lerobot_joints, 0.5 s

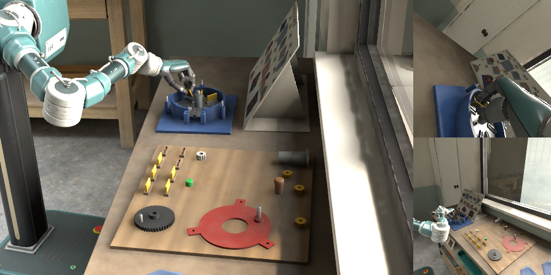R joints 69 38 -86 122 24 -49 43, 502 76 63, 40 17 -90, 51 77 37, 0, tips 15 39 124, 24 54 125, 7 54 125, -11 43 56, -22 42 51. Torso joints 603. Base. Camera 1097 -1705 906, -25 84 -47, 96 27 -3
{"j1.pos": 69.3, "j2.pos": 38.1, "j3.pos": -86.1, "j4.pos": 122.0, "j5.pos": 23.9, "j6.pos": -48.8, "j7.pos": 43.0, "grip.pos": 0, "thumb_x.pos": 15.3, "thumb_y.pos": 39.0, "thumb_z.pos": 124.1, "index_x.pos": 23.8, "index_y.pos": 53.6, "index_z.pos": 125.3, "middle_x.pos": 6.8, "middle_y.pos": 54.3, "middle_z.pos": 125.1, "ring_x.pos": -10.5, "ring_y.pos": 42.7, "ring_z.pos": 55.9, "little_x.pos": -22.0, "little_y.pos": 41.8, "little_z.pos": 51.3, "t1.pos": 603.0, "forward.pos": 0.0, "left.pos": 0.0, "turn_left.pos": 0.0}

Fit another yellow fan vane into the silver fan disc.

{"j1.pos": 69.7, "j2.pos": 37.2, "j3.pos": -86.8, "j4.pos": 121.0, "j5.pos": 25.2, "j6.pos": -50.2, "j7.pos": 42.3, "grip.pos": 0, "thumb_x.pos": 16.8, "thumb_y.pos": 47.1, "thumb_z.pos": 121.4, "index_x.pos": 22.4, "index_y.pos": 48.3, "index_z.pos": 123.5, "middle_x.pos": 6.1, "middle_y.pos": 51.0, "middle_z.pos": 123.8, "ring_x.pos": -10.2, "ring_y.pos": 42.6, "ring_z.pos": 55.9, "little_x.pos": -21.4, "little_y.pos": 41.3, "little_z.pos": 52.2, "t1.pos": 603.0, "forward.pos": 0.0, "left.pos": 0.0, "turn_left.pos": 0.0}
